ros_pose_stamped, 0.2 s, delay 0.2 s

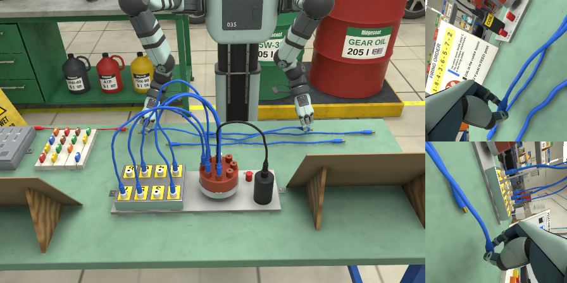R 404 -352 52, 7 -42 -90, 99 -3 10, 2, tips 12 29 104, 15 50 106, 5 38 53, -9 35 47. L 402 214 52, 5 26 -96, -100 -3 -6, 3, tips 12 -29 104, 14 -52 105, 6 -38 53, -8 -35 47. Base. Camera 1477 -88 856, -78 -2 -63, -1 100 -2
right_pose: {position: {x: 0.4038, y: -0.3519, z: 0.0517}, orientation: {x: 0.707, y: 0.672, z: -0.121, w: 0.182}}
right_gripper: {position: 0.0024}
right_thumb: {thumb_x: 0.0124, thumb_y: 0.0288, thumb_z: 0.1045}
right_index: {index_x: 0.0145, index_y: 0.0500, index_z: 0.1055}
right_middle: {middle_x: 0.0051, middle_y: 0.0377, middle_z: 0.0530}
right_ring: {ring_x: -0.0086, ring_y: 0.0350, ring_z: 0.0474}
left_pose: {position: {x: 0.4022, y: 0.2140, z: 0.0522}, orientation: {x: -0.712, y: 0.689, z: 0.071, w: 0.113}}
left_gripper: {position: 0.0032}
left_thumb: {thumb_x: 0.0122, thumb_y: -0.0289, thumb_z: 0.1042}
left_index: {index_x: 0.0136, index_y: -0.0516, index_z: 0.1052}
left_middle: {middle_x: 0.0058, middle_y: -0.0378, middle_z: 0.0527}
left_ring: {ring_x: -0.0084, ring_y: -0.0354, ring_z: 0.0470}
base: {forward: 0.0000, left: 0.0000, turn_left: 0.000}

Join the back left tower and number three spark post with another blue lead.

right_pose: {position: {x: 0.4196, y: -0.3432, z: 0.0568}, orientation: {x: 0.751, y: 0.649, z: 0.004, w: 0.124}}
right_gripper: {position: 0.0000}
right_thumb: {thumb_x: 0.0174, thumb_y: 0.0518, thumb_z: 0.0955}
right_index: {index_x: 0.0171, index_y: 0.0287, index_z: 0.0956}
right_middle: {middle_x: 0.0051, middle_y: 0.0377, middle_z: 0.0529}
right_ring: {ring_x: -0.0086, ring_y: 0.0355, ring_z: 0.0469}
left_pose: {position: {x: 0.4207, y: 0.1922, z: 0.0552}, orientation: {x: -0.732, y: 0.678, z: -0.044, w: 0.044}}
left_gripper: {position: 0.0003}
left_thumb: {thumb_x: 0.0133, thumb_y: -0.0388, thumb_z: 0.1012}
left_index: {index_x: 0.0144, index_y: -0.0418, index_z: 0.1018}
left_middle: {middle_x: 0.0058, middle_y: -0.0378, middle_z: 0.0526}
left_ring: {ring_x: -0.0083, ring_y: -0.0354, ring_z: 0.0470}
